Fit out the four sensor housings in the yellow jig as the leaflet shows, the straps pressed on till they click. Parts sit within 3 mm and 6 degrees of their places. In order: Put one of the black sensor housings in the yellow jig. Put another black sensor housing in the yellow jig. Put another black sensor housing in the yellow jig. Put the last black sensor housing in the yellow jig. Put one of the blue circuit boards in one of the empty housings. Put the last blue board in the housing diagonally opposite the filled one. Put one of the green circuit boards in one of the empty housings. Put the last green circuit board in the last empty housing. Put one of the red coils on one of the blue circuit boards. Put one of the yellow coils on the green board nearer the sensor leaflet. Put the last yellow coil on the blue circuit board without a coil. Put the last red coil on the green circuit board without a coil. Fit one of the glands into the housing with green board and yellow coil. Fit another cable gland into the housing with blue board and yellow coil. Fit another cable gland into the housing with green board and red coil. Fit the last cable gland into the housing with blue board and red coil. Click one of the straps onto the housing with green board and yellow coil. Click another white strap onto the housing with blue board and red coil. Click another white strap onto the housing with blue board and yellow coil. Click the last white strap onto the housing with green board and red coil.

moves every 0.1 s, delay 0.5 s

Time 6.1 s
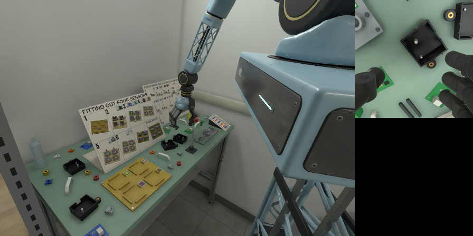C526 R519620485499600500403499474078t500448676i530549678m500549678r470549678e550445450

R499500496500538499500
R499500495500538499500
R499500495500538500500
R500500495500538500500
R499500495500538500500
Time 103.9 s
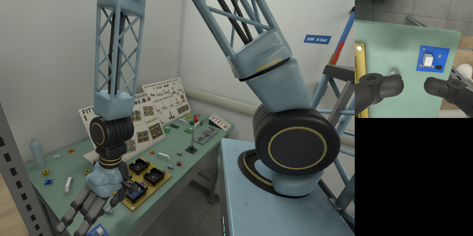C526 R455627339488599491447486416024t500475658i530622659m500523660r470621660e488446353

hold
R500504501
R499512502500502500500
R498518502
R499519501
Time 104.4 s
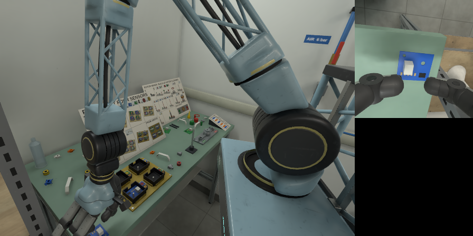C526 R452633333486599490449484416024t500475658i530622659m500523660r470621660e481452355

R500514500
hold
hold
hold
hold
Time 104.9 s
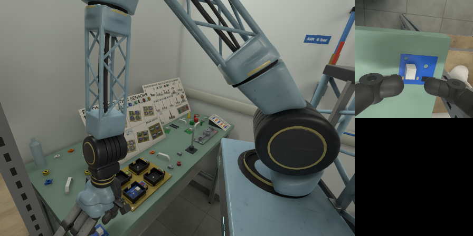C526 R451638334486599490447484417024t500475658i530622659m500523660r470621660e478456359

Rt500504500i500502498m500497500r500503497
Rt500506500m500495500
hold
Rt500504500i500503497m500495500
Rt500503500m500495500
Rm500495500
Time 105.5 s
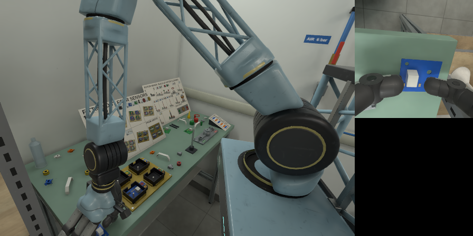C526 R451641334486599490447484417024t500475658i530622659m500523660r470621660e475460361

Rt500503500m500495500
Rt500504500m500495500
Rt500504500m500495500
Rt500500499m500497498
Rt500502498i500501499m500494496r500501499
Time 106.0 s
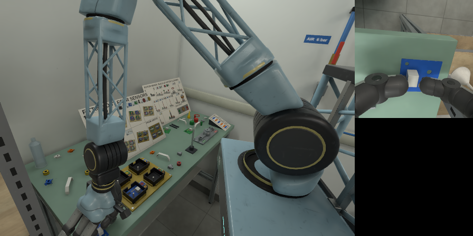C526 R451641334486599490447484417012t500481658i530621660m500516660r470621661e475460361

Rt500503497i500496503m500493495r500496503
R500493501i500493506r500493506
R500480501t500505498i500493505m500492496r500493505
R505469507i500495503r500495503
R511465519i500496503r500496503
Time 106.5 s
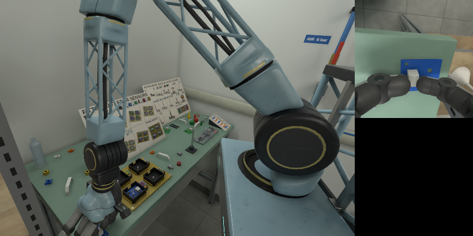C526 R451641334486599490447484417006t500483659i530621661m500513661r470621661e475460361

R518473532i500493504r500493504
R522487541
R523498545i500497502r500497502
R521501546500499500500i500496502r500496502
R520500547
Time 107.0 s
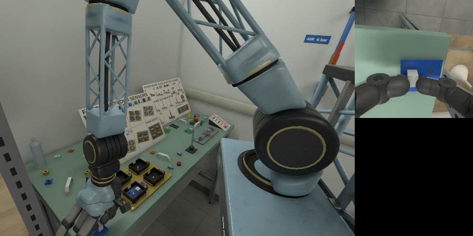C526 R452634335486599491447484417006t500483658i530611668m500513660r470611668e481453358

R518500549i500497501r500498501
R514500551500499500500i500497501r500497501
R510500553i500496502
R506500553
R500500554i500496502r500496501
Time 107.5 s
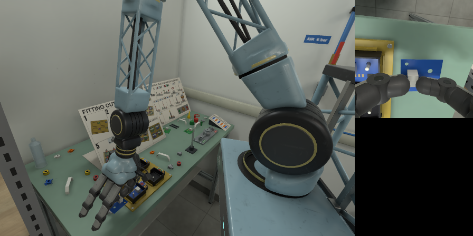C526 R463627355485598490448484416006t500483659i530605672m500513661r470604672e496446373

R496500554501499500500
R495500554
R495503547
R496511533
R497515519
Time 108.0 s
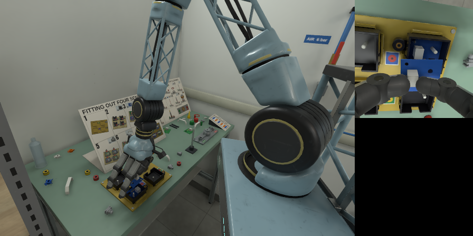C526 R471627382485598490449484415006t500483659i530598675m500513661r470598675e510447390

R499510507
hold
hold
hold
hold
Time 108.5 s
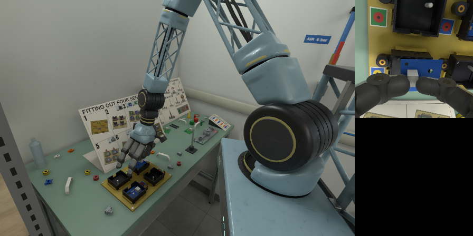C526 R470629407486598490450484415006t500483659i530596676m500513661r470595676e516451402

R500500500501502499500
R499500500502503499500
R499500500502504498500
R500500501502504498500
R500500501502504498500
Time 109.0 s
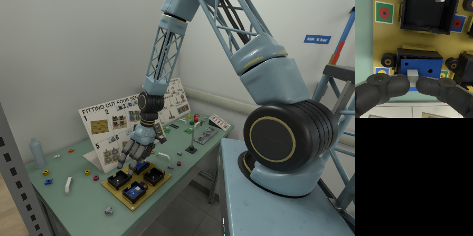C526 R470631409486598490450484415006t500483659i530595676m500513661r470595676e515454404

R499500500502503499500
R499500500501502499500
hold
hold
hold
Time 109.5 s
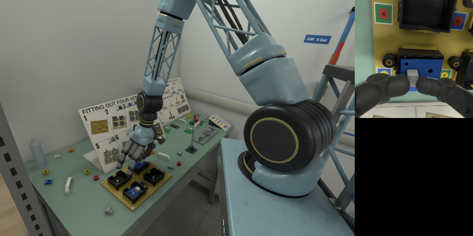C526 R470632410487599494445488417006t500483659i530595676m500513661r470595676e511453400

R501501499502500500500
R501503499503500499500
hold
R499501500501500500500
R500505501
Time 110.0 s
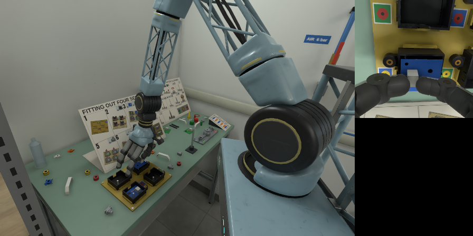C526 R469632410489599495442490419006t500483659i530595676m500513661r470595676e508453397

R501509500
R500507499
hold
hold
hold
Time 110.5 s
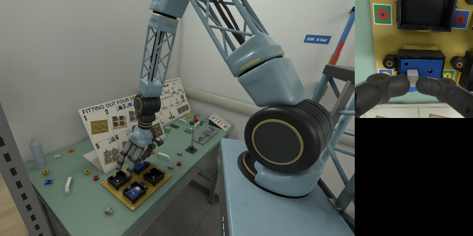C526 R469633410489599498442492419006t500483659i530595676m500513661r470595676e505453395

R500501500t500504498m500494497
Rt500501499i500499500m500498499
Rt500499500i500499500m500501500
Ri500499500
Rt500498500i500500501m500502500
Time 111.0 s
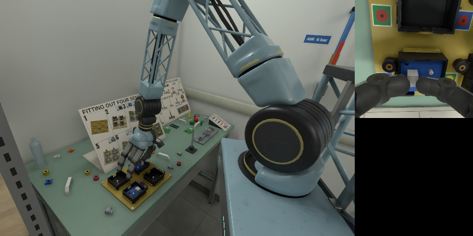C526 R470635410489599498442492419006t500483659i530597676m500513661r470595676e505454397

hold
Rt500496500i500501500m500504500r500502499
Rt500495500i500510494m500506500r500511495
Rt500497500i500513492r500516491
Ri500523484r500520488
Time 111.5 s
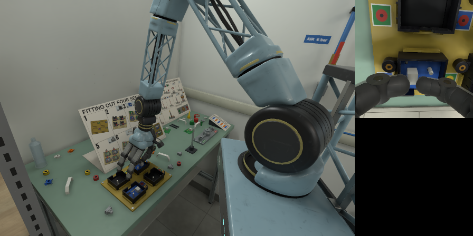C526 R470635410489599498442492419007t500483658i530597675m500513661r470595676e505455397

Ri500517488r500518488
Ri500512491r500513491
Ri500505496m500500499r500507494
Ri500502498
Ri500501499r500502498
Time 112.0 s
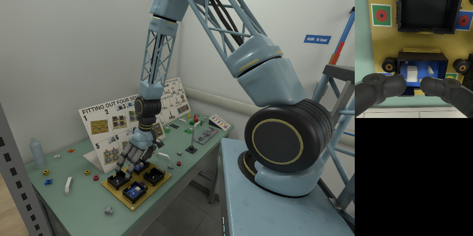C526 R470635410489599498442492419018t500478658i530605671m500519661r470604671e505455397

Rt500500499i500501499r500503497
Ri500503497
R500497500t500499499m500502500r500505496
R501485502t500498500m500503500r500503497
R504474507r500504497
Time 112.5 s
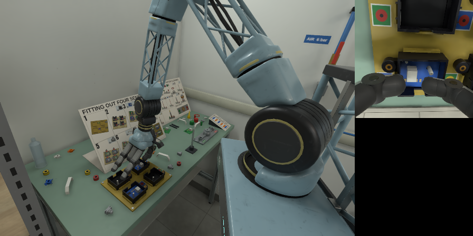C526 R470635410489599498442492419019t500478658i530624658m500520660r470621660e504455397

R513471521500501500500
R521477535499502499500t500499500
R526488544
R528496547499502499500
R529500547499502499500
R529500548499502499500
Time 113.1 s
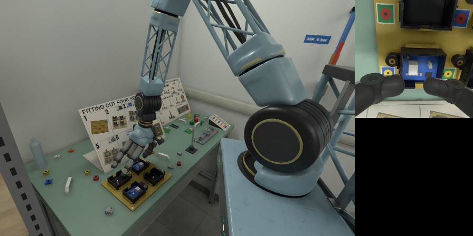C526 R470629411489599498442492419022t500476658i530622659m500522660r470624658e508450394

R529500548499502500500e523508522
R529500548499502500500e522509521
R529500547499502499500
R528500548500502499500
R528501548500502499500
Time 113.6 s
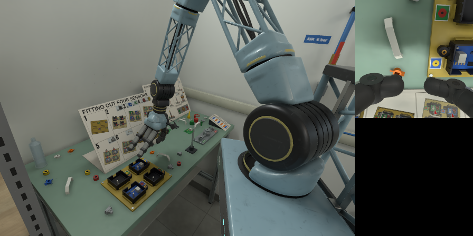C526 R484623432490599497439492421024t500476658i530622659m500523660r470624658e524448402

R529501547499502499500
R529500548499502500500
R529500548500502500500
R529500548500502499500
R529500547500502499500
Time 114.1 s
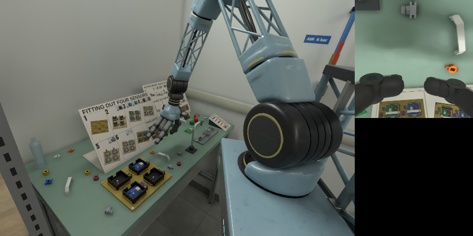C526 R501623457491599495437491423024t500476658i530622659m500523660r470624658e536453413

R528500547499502499500
R529501547499502500500e513520518
R528508546500502500500e511525520
R525516541500502499500e510528522
R517523527e507527520
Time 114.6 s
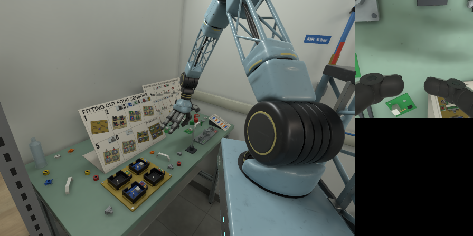C526 R517623482492599494434490425024t500476658i530622659m500523660r470624658e547460424

R507526513e502522514
R501518503e499512507
Re499503501
R500499500
hold
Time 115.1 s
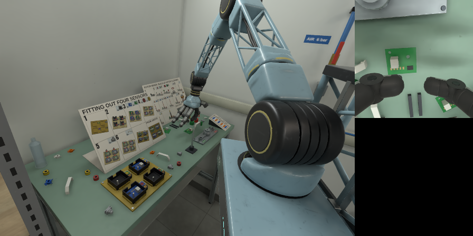C526 R533626505493599492432489428024t500476658i530622659m500523660r470624658e555473434

hold
hold
hold
R499500499
hold
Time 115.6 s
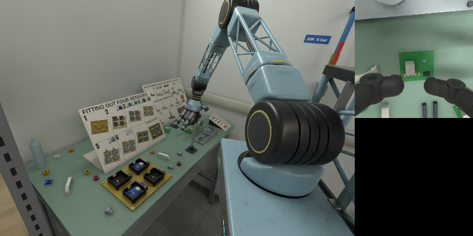C526 R535634509493599492431489428024t500476658i530622659m500523660r470624658e556479438

hold
hold
R502507500
R503515500
R502519500
R500516500
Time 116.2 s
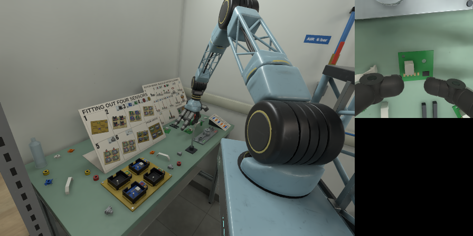C526 R534634509493599492431490428024t500476658i530622659m500523660r470624658e556479438

R500509500
hold
hold
hold
Rt500502500i500503497m500498500
Rt500505500m500495500
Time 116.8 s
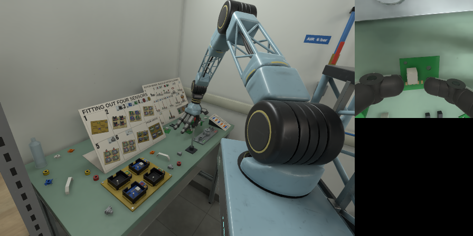C526 R535640509493599492431489428024t500476658i530622659m500523660r470624658e556483441

hold
Rt500504500i500503497m500495500
Rt500503500m500495500
Rt500503500m500495500
Rt500503500m500495500
Rt500504500m500495500
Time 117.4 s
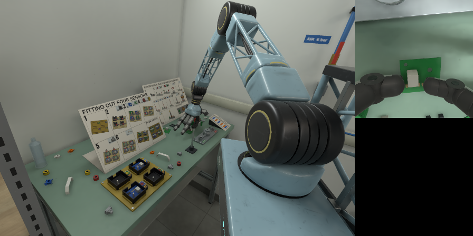C526 R535641509493599492431490428020t500477658i530622660m500521660r470624658e556484441

Rt500504500m500495500
Rt500500499m500498499r500500499
Rt500501498i500501499m500495496r500498501
Rt500503497i500497503m500493495r500494505
R500498499i500493505r500493506
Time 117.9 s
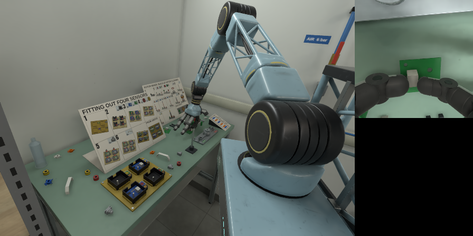C526 R535641509493599492431490428008t500482658i530621660m500513660r470624658e556484441

R499486498t500505498i500492506m500493496r500494505
R497473496i500492506r500495504
R491464486i500492505r500495503
R485464475i500494504
R478474465r500498501
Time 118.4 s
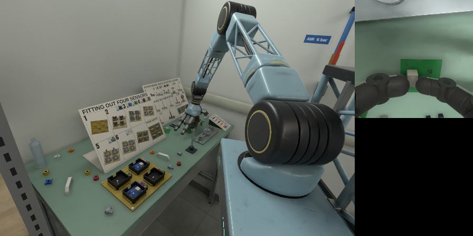C526 R535641509493599492431490428007t500482658i530619662m500512660r470618663e556484441

R473487458i500495503r500494503
R471496455e480480481
R471499455i500497502r500494504e480482482
R472500455500499500500i500498501r500493503e481484483
R472500454e482486483
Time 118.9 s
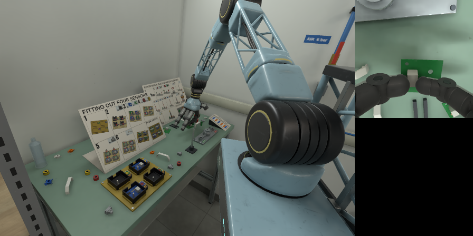C526 R532628503493599493431490428006t500483658i530607671m500512660r470608670e555472434

R472499454i500500499r500498501e481487483
R472499454i500499500r500497501e481488483
R472499455499499500500i500497501e480489483
R472500455i500495502
R471500455
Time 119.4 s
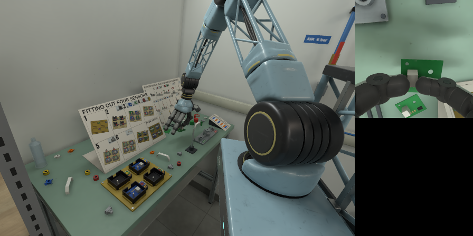C526 R516625481493600493432490428006t500483658i530603673m500512660r470601674e545461424

R471500454i500496502
R472500454
R472500455500499500500
R472500455
R472500455
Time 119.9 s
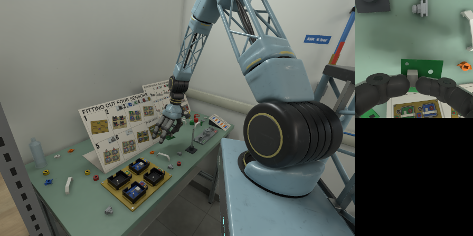C526 R500625457493599493432490427006t500483658i530599675m500512660r470595676e534454415

R472499455
R472499454499499500500
R472500454
R472500455e474498472
R472500455e474498470
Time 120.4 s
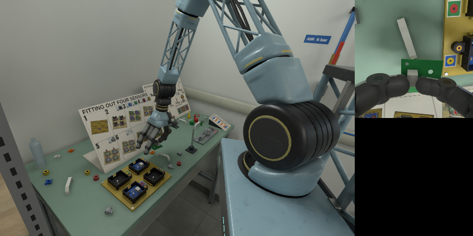C526 R486625436493599493433490427006t500483658i530595676m500512660r470594676e522450404

R472500455500499500500e476498471
R472502455e477500473
R473505458e477503476
R481513470
R490519484
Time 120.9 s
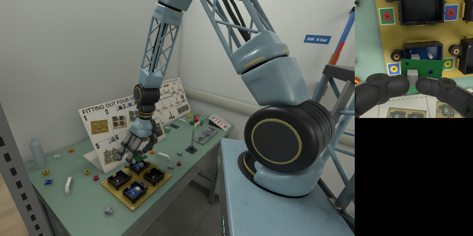C526 R469625410493599492433490426006t500483658i530595676m500512660r470594676e509448392

R497515495
hold
hold
hold
hold
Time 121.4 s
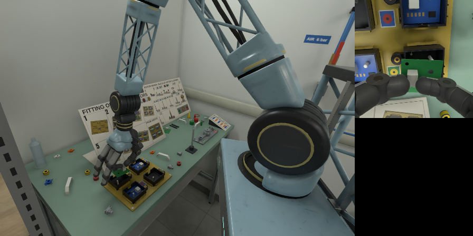C526 R454627389493599493434490426006t500483658i530595676m500512660r470594676e495450379

hold
R500500500501498499500
R500501500502496499500
R499501499503495498500
R500501500503495498500
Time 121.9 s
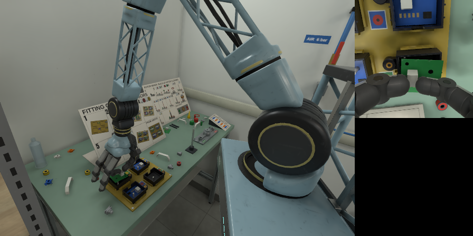C526 R453631388493599492434489426006t500483658i530595676m500512660r470594676e493453380

R500501499503495498500
R500501500503496498500
hold
hold
hold
